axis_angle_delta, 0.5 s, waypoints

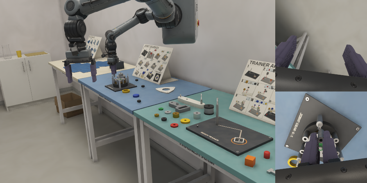R 568 -369 113, 0 0 -100, -9 -100 0, 13. L 349 600 323, 0 0 -100, 99 13 0, 94. Base. Camera -178 1623 601, 26 -92 -30, -97 -25 -7

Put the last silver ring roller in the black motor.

right position: -0.4 0.1 -0.5; gripper: 0.0
left position: 0.0 0.0 -0.1
base: 0.0 0.0 0.0
